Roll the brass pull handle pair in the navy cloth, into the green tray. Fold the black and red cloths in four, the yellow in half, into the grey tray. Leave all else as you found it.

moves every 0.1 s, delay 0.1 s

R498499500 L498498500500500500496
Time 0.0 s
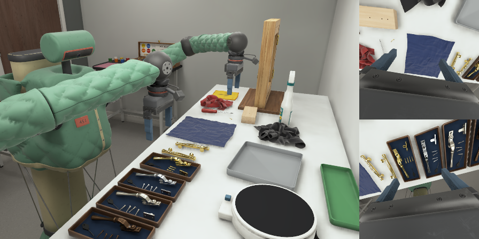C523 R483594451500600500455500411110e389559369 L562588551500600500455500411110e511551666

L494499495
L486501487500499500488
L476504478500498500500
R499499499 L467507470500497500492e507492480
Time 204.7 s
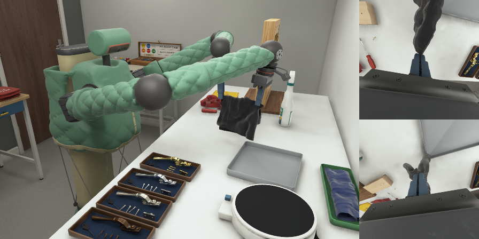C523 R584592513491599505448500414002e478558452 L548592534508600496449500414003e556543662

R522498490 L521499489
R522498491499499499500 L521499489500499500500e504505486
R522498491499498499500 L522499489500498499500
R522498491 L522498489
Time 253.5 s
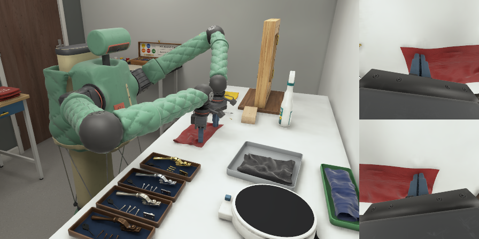C523 R523637516499600500485500401002e443577419 L545637559501600500429500429002e550537677

R498498500 L499499500
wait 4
R499500500
R499500499500500500510 L500499502500500500510
R499499497 L502499503
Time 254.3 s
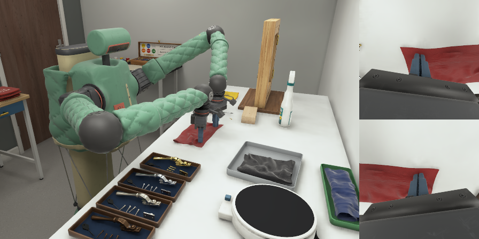C523 R523637516499600500485500401002e443577419 L545637559500600500429500429002e550537677

R498499495500500500517 L503499504501500500517
R498499495 L503499504
R498499496500500500507 L502499503500500500507
R499498496 L502499503
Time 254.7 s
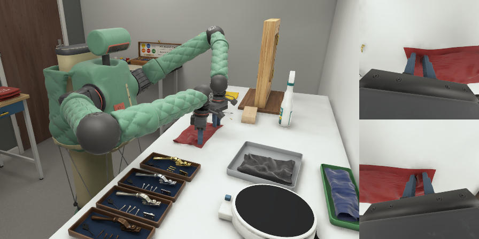C523 R523637514499600500485500401026e442578418 L546637561500600500429500429026e550538679

R498498496500500500507 L502499503500500500507
R498499496 L502498503
R498499497 L501498503
hold
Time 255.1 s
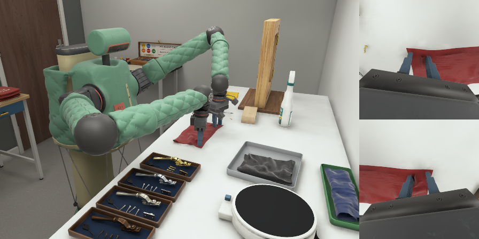C523 R522637513499600501485500401033e440578417 L547637562500600500429500429033e550538680

hold
L499499500
hold
R500494500 L499495500500499500500
R499487499500501499500 L500487501
R499480499500502499500 L499479502499497500503
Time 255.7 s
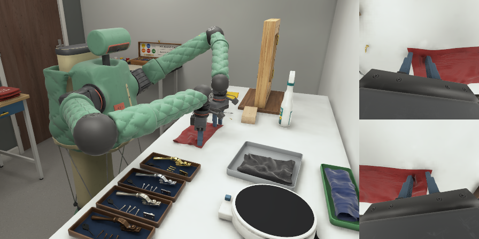C523 R522634512500600500484500401033e440577417 L548634562500600500430500428033e549538681

R500476499500503499500 L497475503499496499500e495493504
R504476499499504500500 L491476504499495499500e493490504
R507482499499505500500 L482480505498495498500e492490505
R511488501500505500500 L474485506497494496500e491490507
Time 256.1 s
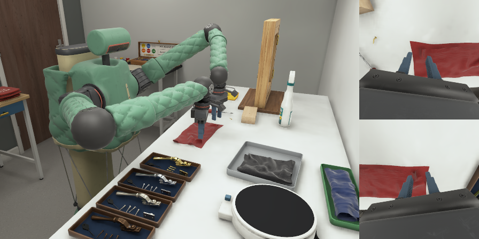C523 R524626512500600500479500402033e440573418 L544626563502600498435500424036e545533685

R514490503500506500500 L466487507496494495500e490488506
R514491505500506500500 L463490505496494495500e491487503
R512494507500506499500 L464492503496494495500e492487498
R510497510500506499503 L468495499497494495503e495487491
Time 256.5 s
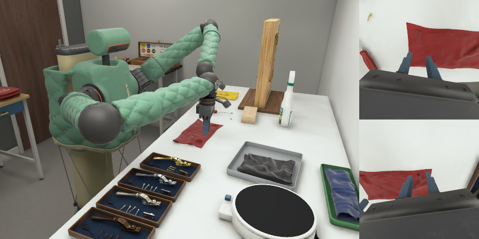C523 R530623514500600500471500404033e444571421 L530622565510599493442500419036e540527687

R508498513500506500500 L473498494497495496500e497487484
R509500519500506500500 L475500488498495497500
R510501523500506500500 L475502484498494498500
R511502529500505500500e527497518 L474504479499494498500
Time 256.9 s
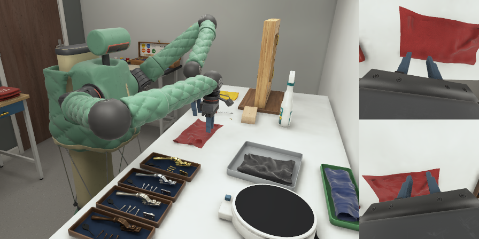C523 R535624522500600500462500408036e452570426 L519623560516598491450500414039e538520679

R512503532500505500500 L474506475499495498500
R511504531500505499500 L477506475499496498500e500488454
R508504526500504499500 L483506479499496499500e500491462
R504502517 L490504486499497499500
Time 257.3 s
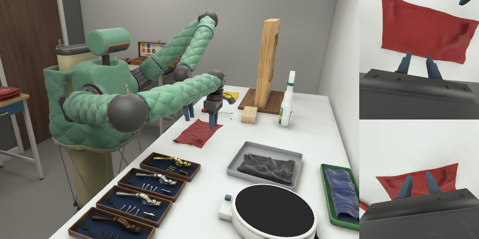C523 R539626534501600500456500410036e462568434 L511626551519598491455501411039e537513662

R501500509500501500500
L498499499
hold
hold
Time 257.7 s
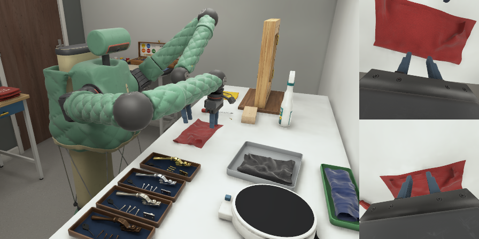C523 R539626535500600500455500410036e463568435 L510626550519598491456500410039e536513659

hold
R499502500 L499502500
R499506500 L499506500
R499512500 L499511500
R499514500501500500500 L500513499
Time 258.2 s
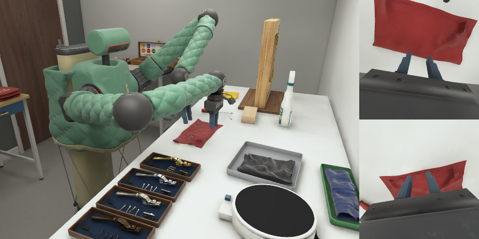C523 R539628535500600500456500410036e464569435 L510628550519598491456500410039e538514658

R498516501 L500515499500501500500
R498515501 L499515500
R498513501 L499512500
R498508500 L499508500
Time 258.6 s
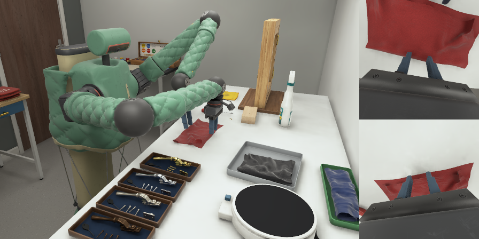C523 R539635535500600501456501410036e464573434 L510635549519598491455500411039e540516655

R499503500
R499500501 L499500501
R499499501
hold
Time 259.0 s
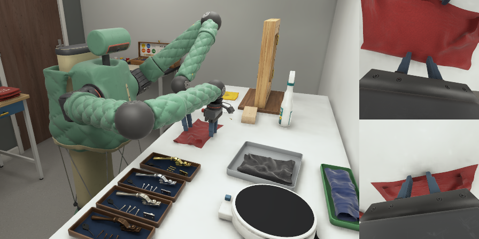C523 R539637535500600501456501410036e464574434 L510636549519598491455500411039e541517654

L499499500
R498500501 L499500500
R498502501 L499501500
R498502501 L499502500
R499502500 L499502500
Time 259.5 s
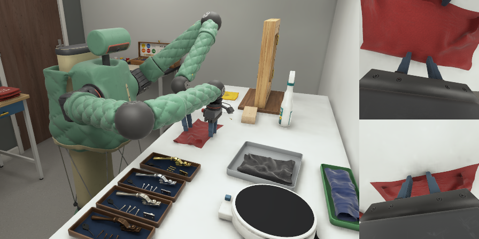C523 R538638535500600501456501410036e464575434 L510637549519598491455500411039e541517653

R499502500 L499502500
R499503500
hold
R499503500500501500496 L500502500500500500496
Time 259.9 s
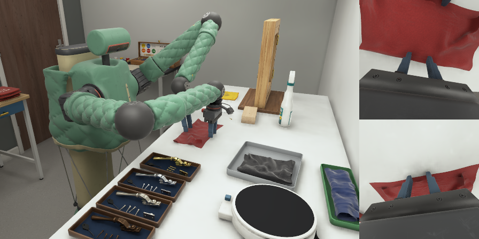C523 R538638535500600500456500410036e465575434 L510637549519598490455500411039e541518653

R499502501
hold
L499501501
R499502500
hold
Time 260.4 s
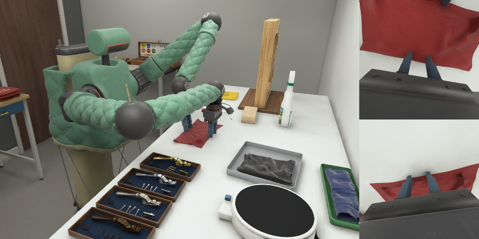C523 R538638535500600500455500411035e465575434 L510637549519598490455500411035e541518654

hold
hold
R499502501500500500497 L499501500500500500496
hold
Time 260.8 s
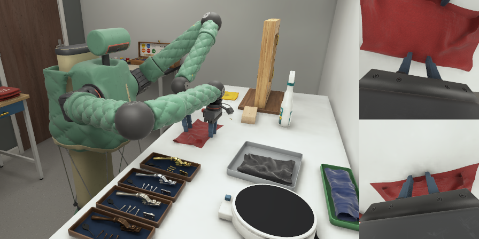C523 R538638535500600500455500411029e465575434 L510637549519598490455500411035e541518654

R499501500
R499502500
R499502500500500500497 L499501501500500500496
hold
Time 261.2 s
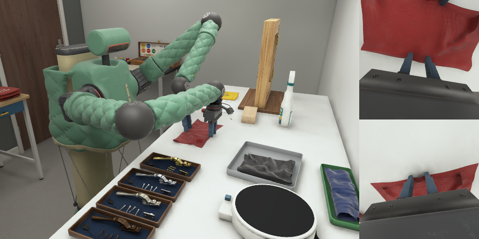C523 R538638535500600500455500411026e465575434 L510637549519598490455500411028e541518654

R499502500500500500497 L500501500500500500496
hold
R499502500500500500496 L499502500500500500495
hold
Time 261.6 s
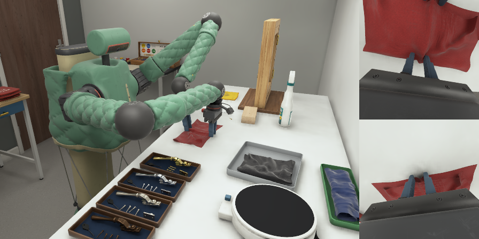C523 R538638535500600500455500411020e465575434 L510637549518598490455500411021e541518654

R499502501500500500497 L499501501500500500496
hold
R499502500500500500491 L499501500500500500491
R499502500500500500491 L499501500500500500491
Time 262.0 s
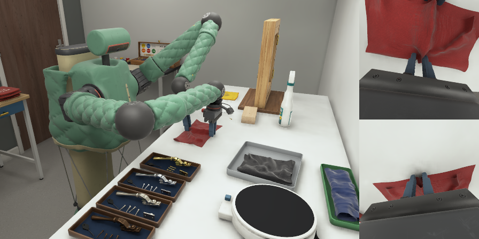C523 R538638535500600500455500411007e465575434 L510637549518598490455500411008e541518654

R499502500500500500495
L499502501
hold
hold
L499501501
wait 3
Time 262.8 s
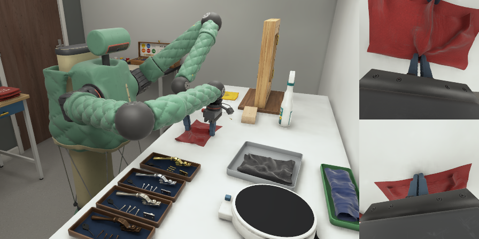C523 R538638535500600500455500411002e465575434 L510637549519598490455500411008e541518654

hold
L499502501
hold
hold
L499501501
hold
hold
L499502500
hold
L499501501
hold
hold
L499502501
hold
hold
L499501501
hold
hold
L499502500
hold
L499501501
hold
hold
L499502501
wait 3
L499501501
hold
hold
L499502500
hold
hold
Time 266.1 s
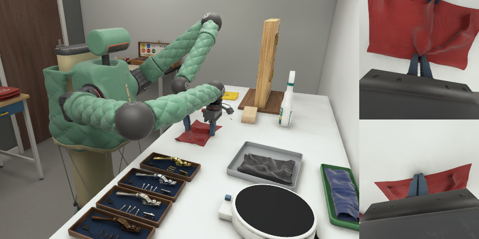C523 R538638535500600500455500411002e465575434 L510637549519598490455500411008e542518654

L499501501
hold
hold
L499502501
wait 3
L499501501
hold
hold
L499502500
hold
hold
R500500500500499499500 L499499501
R500497500 L499497501
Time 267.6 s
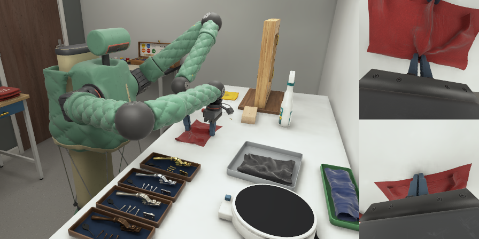C523 R538638535500600500455500411002e465575434 L510637549518598490455500411007e542518654

R499493500 L499493501501500500495
R499490501 L499490500
R499488501 L499488500
R499487501 L499488500
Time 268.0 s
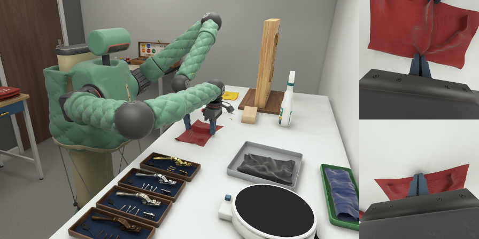C523 R538634535500600500456501410001e464573434 L511633549518598491455500411002e541517655

R499487500 L499488501
R499488500 L499489500
R499489500 L499489500
R499489501 L499489500e499499503
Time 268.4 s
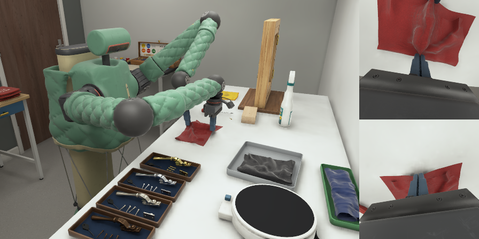C523 R538630535500600500456501410001e464571434 L510630549518598491455501411002e540516658

R499490501 L499490500e499499503
R499492501 L499492500e501501501
R499496500
hold
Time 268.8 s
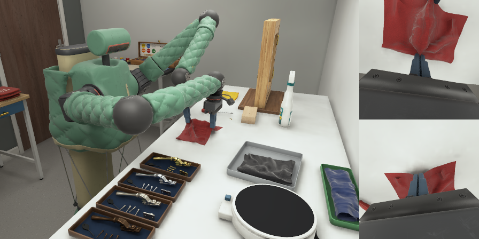C523 R538627535500600500456501410001e463570434 L510627549518598491455500411002e538515659

hold
hold
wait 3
L498498500
hold
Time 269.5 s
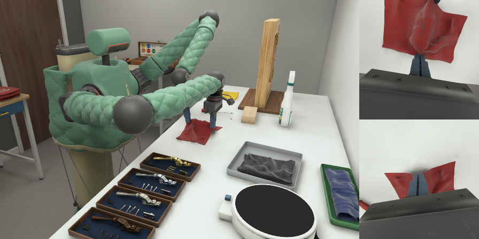C523 R538628535500600500456501410001e463570434 L510627549518598491455500411002e538515659

hold
hold
R499495500 L499496501
R499492500 L499493501
R499487501 L499488500
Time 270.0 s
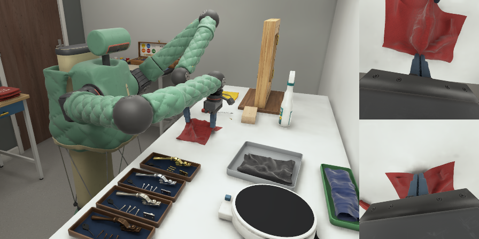C523 R538626535500600500456501410001e463570434 L510626549518598491455500411002e538514660

R499485501 L499485500
R499483500 L499484500
R499483500e500492503 L499484501
R499483500 L499484500
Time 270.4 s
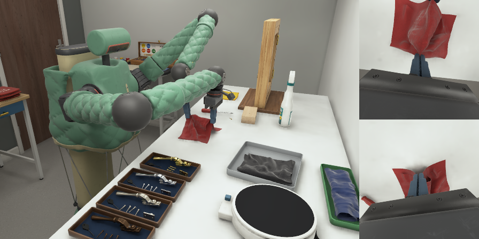C523 R538620535500600500456501410001e462566435 L510620549518598491455500411002e536513662

R499484500 L499484500e498498505
R499484500 L499484500e498498505
R499483500 L499484500e499498505
R499483501499501500500 L499484500
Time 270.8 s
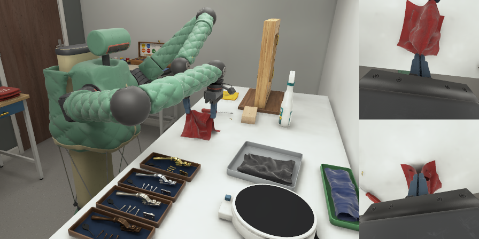C523 R538613535500600500456500410001e462563435 L510613549518598491455500411002e534511665

R499483501 L499484500
R499484500 L499484501499500500500
R499484500 L499484501
R499483500 L499484500
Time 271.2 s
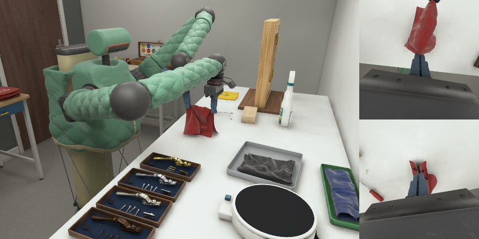C523 R538608535500600500455500411001e461560436 L510607550518598490455500411002e533510668

R499483500 L499484500
R499483500 L499483500e497498502
R499484500 L499483500
R499483500 L499484500
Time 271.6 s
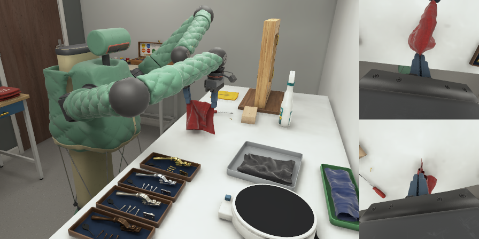C523 R538601535500600500455500411001e461557437 L510601549518598490455500411002e530508671

R499484500 L499485500
R499487500 L499487500
R499490500 L499490500
R499494500 L499494500500500499500
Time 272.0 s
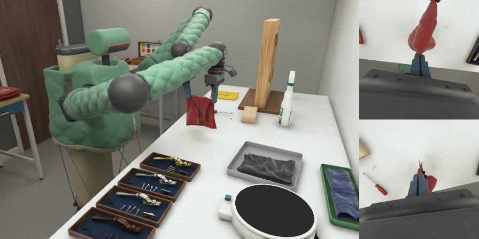C523 R538596535500600499455500411001e461555438 L510596550518598490455500411002e529508672

hold
hold
hold
hold
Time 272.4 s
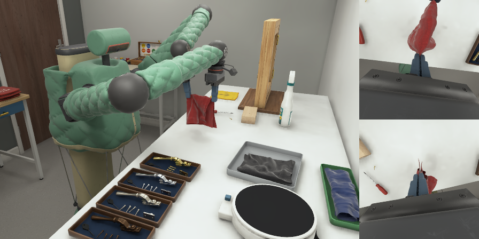C523 R538596535500600499455500411001e461555438 L510596549519598490455500411002e529508672

hold
hold
hold
hold
